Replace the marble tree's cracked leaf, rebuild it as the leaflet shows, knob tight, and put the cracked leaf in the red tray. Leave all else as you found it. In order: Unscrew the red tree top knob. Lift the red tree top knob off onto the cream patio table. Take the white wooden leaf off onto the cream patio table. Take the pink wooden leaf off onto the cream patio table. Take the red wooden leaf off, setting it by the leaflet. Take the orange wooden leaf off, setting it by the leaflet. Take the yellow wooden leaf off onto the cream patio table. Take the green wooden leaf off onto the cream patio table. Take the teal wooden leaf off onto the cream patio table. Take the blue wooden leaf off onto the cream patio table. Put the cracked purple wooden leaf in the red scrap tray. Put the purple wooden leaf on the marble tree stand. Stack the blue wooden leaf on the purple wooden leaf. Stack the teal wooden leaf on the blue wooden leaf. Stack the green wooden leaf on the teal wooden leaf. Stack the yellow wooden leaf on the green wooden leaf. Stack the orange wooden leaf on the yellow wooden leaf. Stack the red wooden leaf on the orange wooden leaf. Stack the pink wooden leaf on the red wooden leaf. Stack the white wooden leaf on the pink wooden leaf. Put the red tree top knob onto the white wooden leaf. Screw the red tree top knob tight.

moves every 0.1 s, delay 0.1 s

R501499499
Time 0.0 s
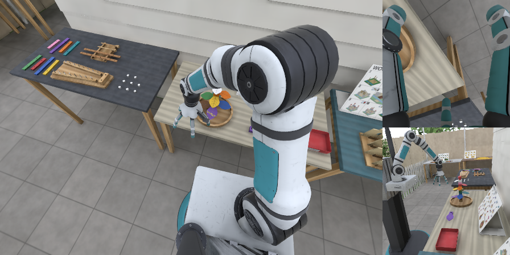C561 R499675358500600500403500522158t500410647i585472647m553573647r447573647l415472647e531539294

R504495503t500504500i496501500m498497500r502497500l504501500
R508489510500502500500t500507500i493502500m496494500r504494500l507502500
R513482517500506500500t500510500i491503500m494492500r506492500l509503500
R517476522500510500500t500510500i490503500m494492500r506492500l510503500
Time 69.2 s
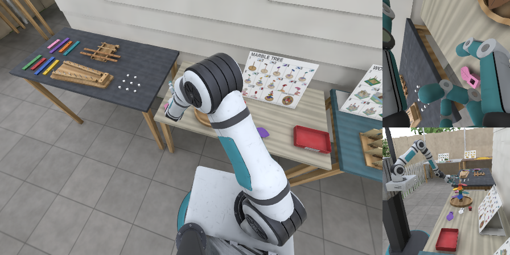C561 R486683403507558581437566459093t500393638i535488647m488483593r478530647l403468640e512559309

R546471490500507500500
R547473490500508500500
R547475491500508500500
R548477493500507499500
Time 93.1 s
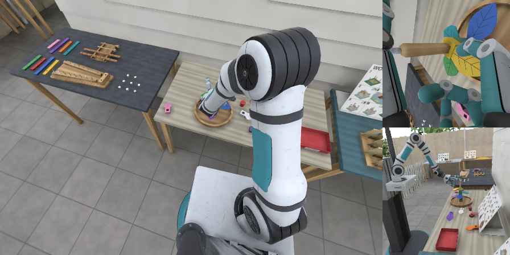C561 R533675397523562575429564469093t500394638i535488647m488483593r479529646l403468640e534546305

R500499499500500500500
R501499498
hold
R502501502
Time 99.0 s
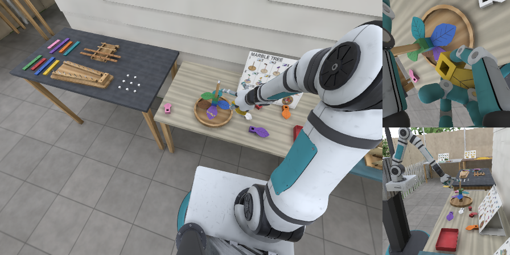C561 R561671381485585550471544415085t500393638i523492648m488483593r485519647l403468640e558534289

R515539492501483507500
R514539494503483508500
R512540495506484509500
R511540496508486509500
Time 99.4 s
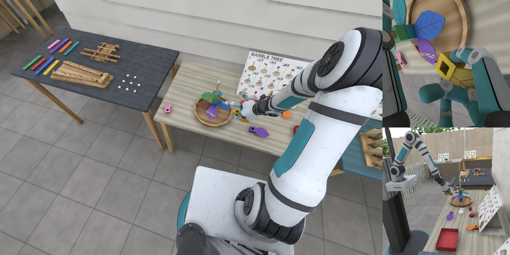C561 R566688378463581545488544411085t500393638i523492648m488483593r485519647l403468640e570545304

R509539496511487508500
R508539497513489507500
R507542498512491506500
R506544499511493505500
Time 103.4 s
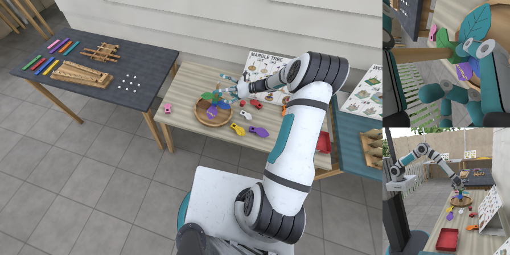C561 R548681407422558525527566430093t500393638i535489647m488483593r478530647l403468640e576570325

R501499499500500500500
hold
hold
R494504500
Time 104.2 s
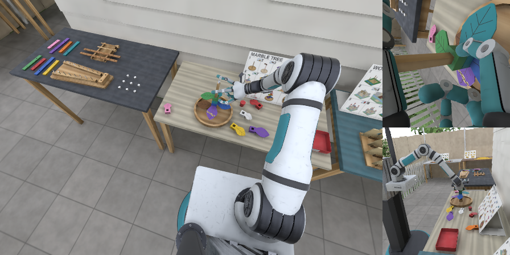C561 R543685409422558524527566430093t500393638i535489647m488483593r478530647l403468640e574572327

R487512503
R489511502
R492509502
R496504501
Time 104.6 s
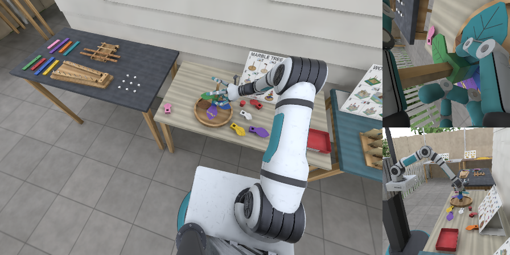C561 R537691410422558524527566430093t500393638i535489647m488483593r478530647l403468640e571577330

hold
hold
hold
Rt500505503i491503500r506492500
Rt500499500i492503501r505494502
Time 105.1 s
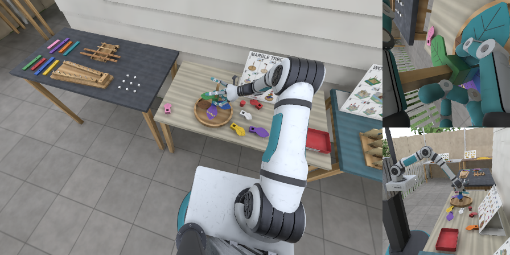C561 R536691411422558525527566430093t500394638i535489647m488483593r478530647l403468640e570578331

Rt500499499i491503500r505493501
Ri492503499r505493499
Rt500500499
hold
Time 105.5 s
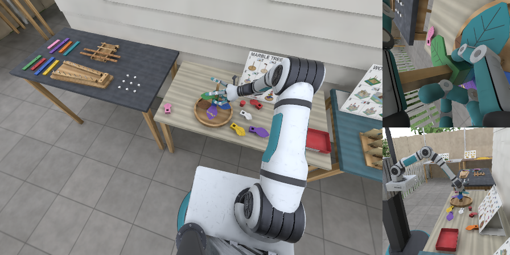C561 R536691411422558525527566430086t500394638i525492647m488483593r484522647l403468640e570578331

Ri494502499r505494498
Ri492503498r507492497
Ri490504497r508491497
Ri488505495r509491496
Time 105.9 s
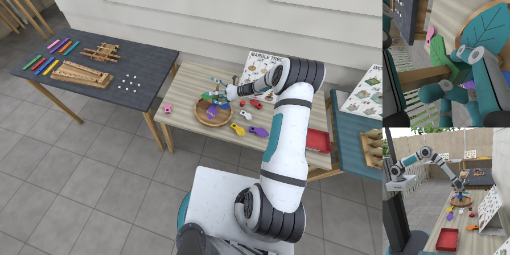C561 R536691411422558525527566430085t500394638i523492648m488483593r485520648l403468640e570578331

R500499499i487506494r511490495
Ri486507493r512489493
R500497499
R500489499
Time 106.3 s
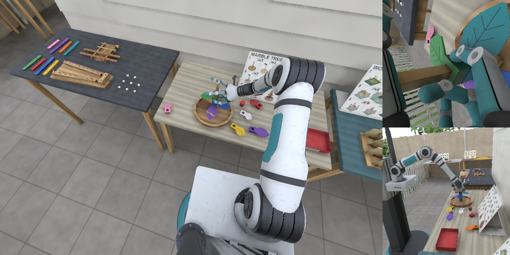C561 R536691411422558525527566430085t500394638i523492648m488483593r485520648l403468640e570578331

R500479499
R500468499
R500459499
R500454499
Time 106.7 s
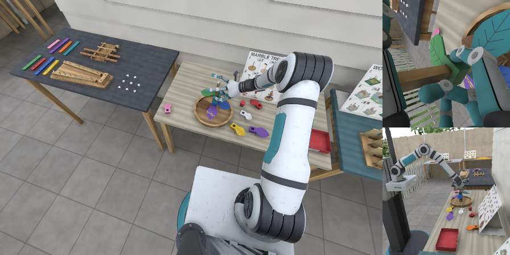C561 R536681411422558525527566430085t500394638i523492648m488483593r485520648l403468640e569572328

R500451499
R500450499
R500451499
R500451499
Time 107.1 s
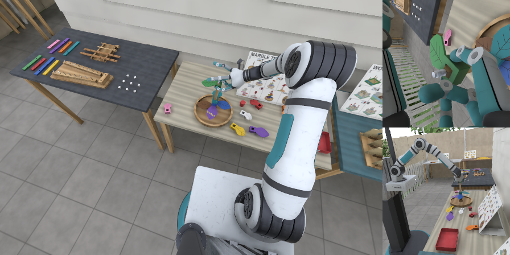C561 R536661411422558525527566430085t500394638i523492648m488483593r485520648l403468640e568560320

R498451499501501499500
R489453497501505497500
R478459494500509494500
R470479493496512493500
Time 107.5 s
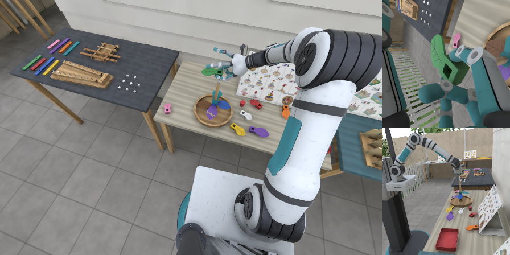C561 R533641410426560529525566429085t500394638i522491648m488483593r485520648l403468640e564549310

R468500493493514494500
R470515494492515494500
R472519494492516494500
R473522494493516495500
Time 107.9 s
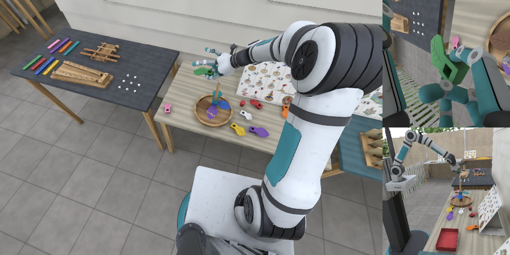C561 R520642408439570537515556419085t500394638i522491648m488483593r485520648l403468640e555541301

R475524494494516495500
R476526494494517495500
R476528494495518495500
R477530494497518495500
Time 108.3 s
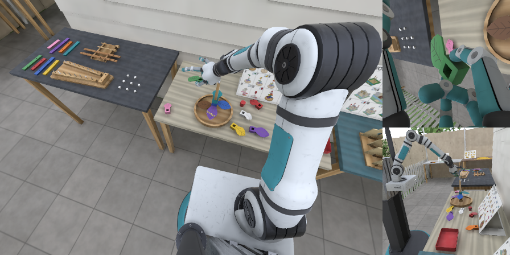C561 R509654407455578543497547412085t500394638i522491648m488483593r485520648l403468640e548540300

R477530494499517495500
R480529494500516496500
R482528495501515497500
R482530495502516497500
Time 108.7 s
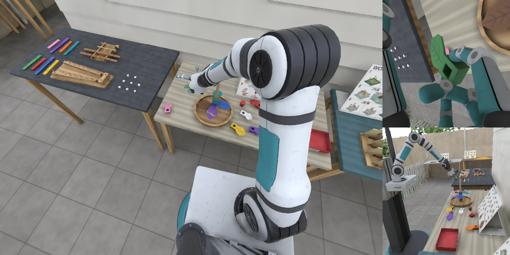C561 R500667405472581551478546414085t500394638i522491648m488483593r485520648l403468640e539543303

R480533495504517497500
R480536494506517498500
R481538495508516499500
R482538496509516500500
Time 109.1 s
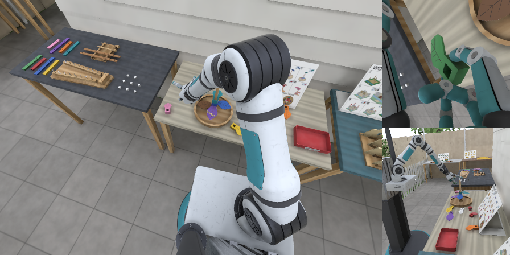C561 R492683403489579561459552425085t500394638i522491648m488483593r485520648l403468640e527550308

R483538495510516501500
R485539495512514502500
R487540496514513502500
R489541497513511503500
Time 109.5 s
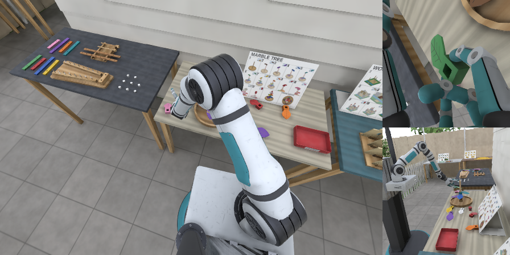C561 R486700403503568573444562445085t500394638i522491648m488483593r485520648l403468640e513565315

R491544497511508503500
R494542497507505502500
R498536498
R500526499501501500500
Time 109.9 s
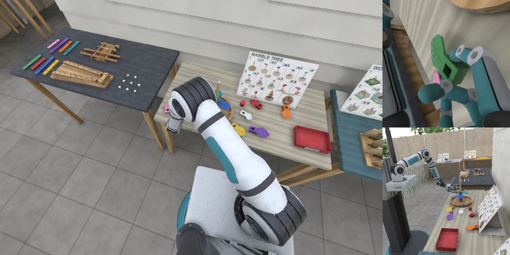C561 R482718402509558581436566460085t500394638i522491648m488483593r485520648l403468640e502586319

R501518498
R500511498
hold
hold
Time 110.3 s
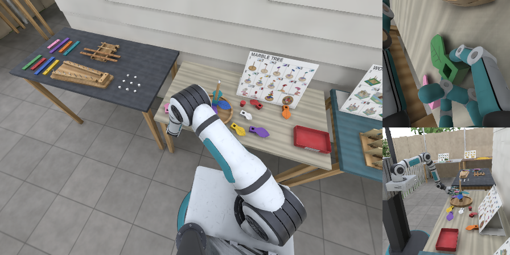C561 R482726402510558581436566461085t500394638i522491648m488483593r485520648l403468640e500594321

hold
hold
Ri508497499r495507499
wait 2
Ri510497500r494509500
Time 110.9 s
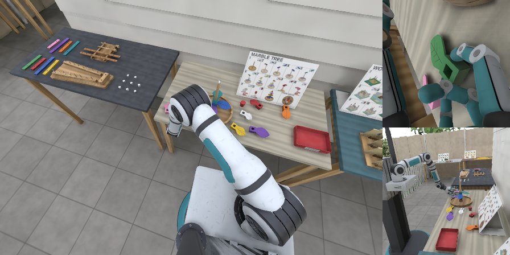C561 R482725402510558581436566461087t500394638i526490647m488483593r483523647l403468640e500594321

Ri506499500r496505500
Ri504500500r498503500
hold
hold
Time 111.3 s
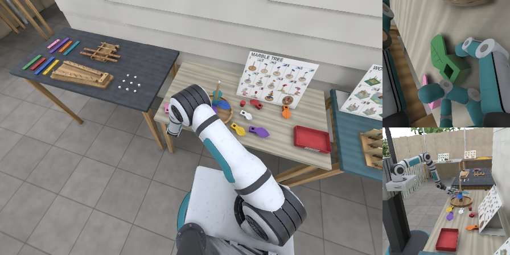C561 R482725402510558581436566461093t500394638i534488647m488483593r478530647l403468640e500594321

hold
R501490499
R501479499
R505469497
R511464494500501500500i501501500
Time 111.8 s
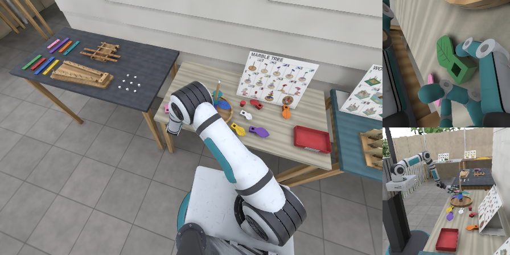C561 R483720402510558581436566461093t500394638i534488647m488483593r478530647l403468640e500591320

R520461490500502500500
R528461487500503500500
R533462485500504500500
R536464485500505500500
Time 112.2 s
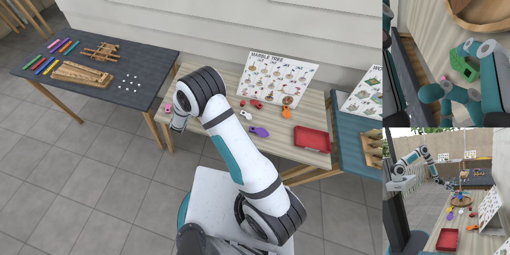C561 R492703397512558581435566462093t500394638i535489647m488483593r478530647l403468640e506575316

R538466486500505500500
R540468487501505500500
R542471489501505499500
R544474492500505499500
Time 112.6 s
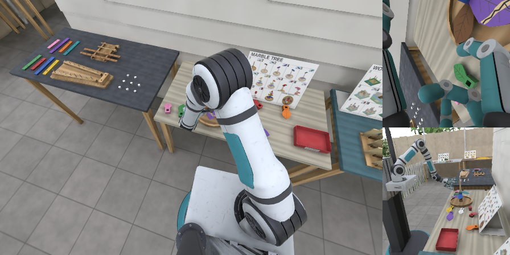C561 R508689392517557580432566467093t500394638i535489647m488483593r478530647l403468640e515559311

R546479498500505500500
R546486505500505500500
R538498513500504500500
R528508517500503500500
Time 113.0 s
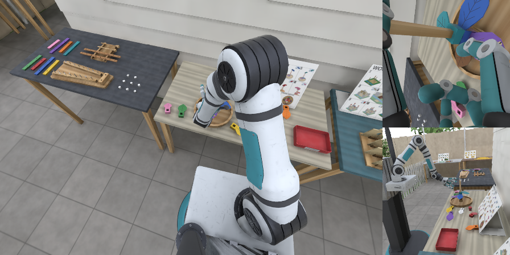C561 R527682393523558579430566472093t500394638i535489647m488483593r478530647l403468640e527551309

R517511516
R509509512
R503505506
hold
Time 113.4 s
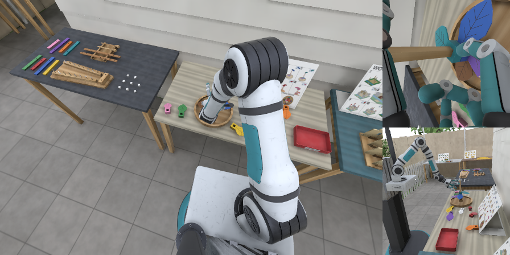C561 R534687399524558578430566473093t500394638i535489647m488483593r478530647l403468640e531555315

hold
hold
R503503505
R505508512
R507512516
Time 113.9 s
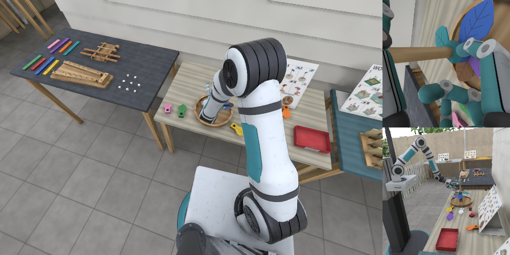C561 R534688400524558578430566473093t500394638i535489647m488483593r478530647l403468640e531557316

R506513516
R506512514
R505511512
R504510510
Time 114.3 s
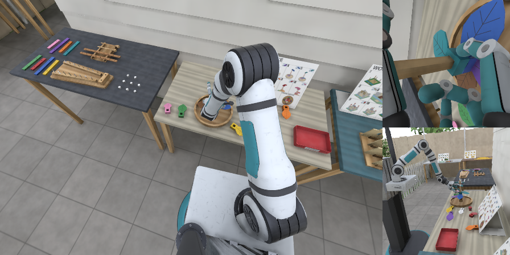C561 R536693407524558578430566473093t500394638i535489647m488483593r478530647l403468640e532563321

R503509508
R503505504
hold
hold
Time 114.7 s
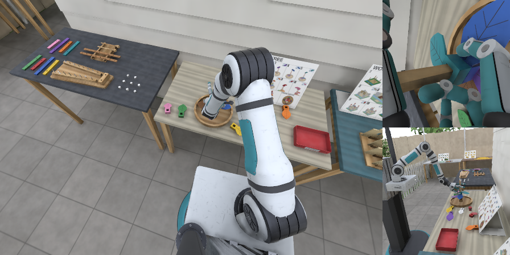C561 R538697411524558578430566473093t500394638i535489647m488483593r478530647l403468640e533567324

hold
Rt500506505i490503500r506492500
Rt500500501i492502501
Ri491503500r506492500
Rt500497498i492503499r505493499
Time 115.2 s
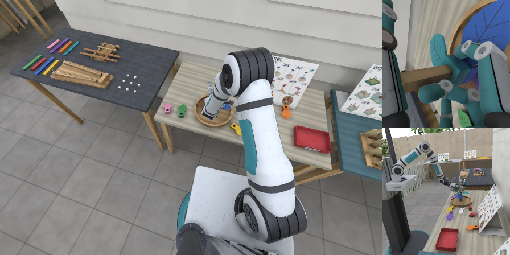C561 R538697411524558578430566473087t500396641i530491647m488483593r482525648l403468640e533567325

hold
Ri495501499
Ri492502498r504495498
R500499499i489503497r506493497
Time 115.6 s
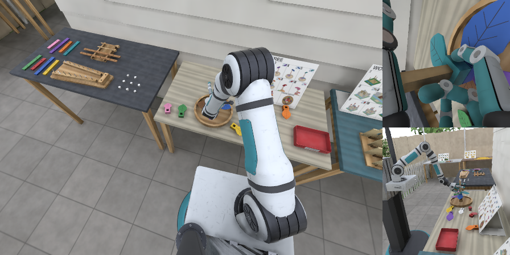C561 R538697411524558578430566473086t500394639i525492647m488483593r485520648l403468640e533567325

Ri488504496r508491496
Ri487506495r510490495
Ri486507494r511490495
Ri486509492r512489493
R501497500
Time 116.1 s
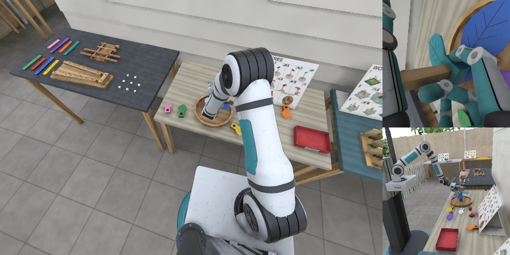C561 R538697411524558578430566473085t500393639i523491648m488483593r485519648l403468640e533567325

R501488500
R501477499
R501465499
R501457499
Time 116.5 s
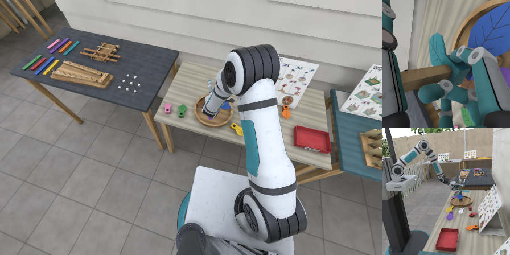C561 R538691411524558578430566473085t500393639i523492648m488483593r485519648l403468640e533563322

R501452499
R501450499
R500448500
R501448500
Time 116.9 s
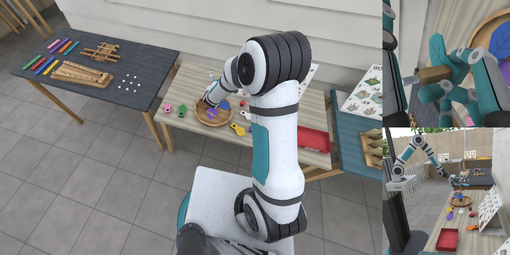C561 R538671411524558578430566473085t500393639i523492648m488483593r485519648l403468640e536550311

R501449499
R498451501
R486464509
R472480518
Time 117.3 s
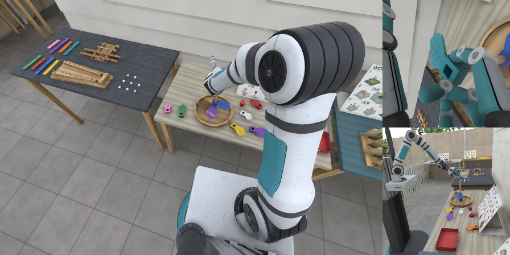C561 R536650412524557578430566473085t500393639i523492648m488483593r485519648l403468640e540539298

R462501525500499499500
R458515527500497499500
R459524526500496500500
R461527525501497501500
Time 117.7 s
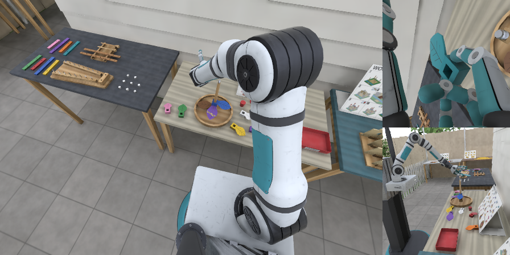C561 R520652423523558578431566471085t500393639i523492648m488483593r485519648l403468640e534544303

R462530523501497501500
R463532523501496500500
R465534522501496500500
R467537522501496500500
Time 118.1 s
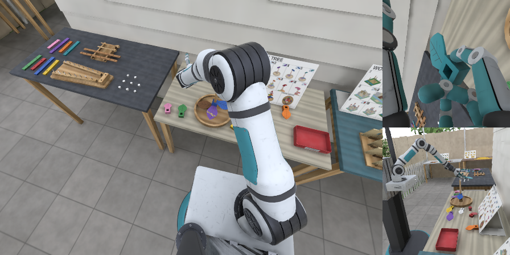C561 R503666434519558580433567468085t500393639i523492648m488483593r485519648l403468640e524558314

R468539521501496501500
R470541519500496501500
R472543517500496500500
R474545516501497500500
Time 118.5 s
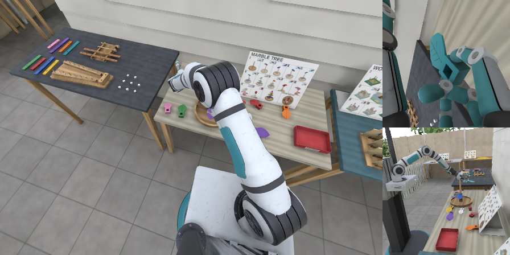C561 R489683443515558580434566464085t500393639i523492648m488483593r485519648l403468640e516576324

R477547515501497501500
R481549512501496501500
R486550509
R490549506501498500500
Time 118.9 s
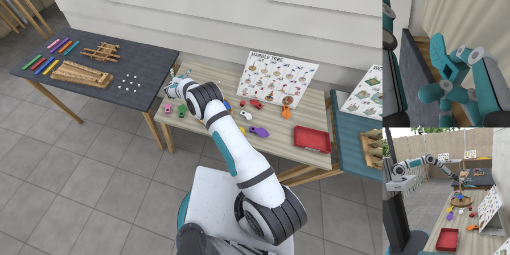C561 R479705449511558581436566462085t500393639i523492648m488483593r485519648l403468640e511600329

R495542503501498500500
R499534500
R501524499
R501516499
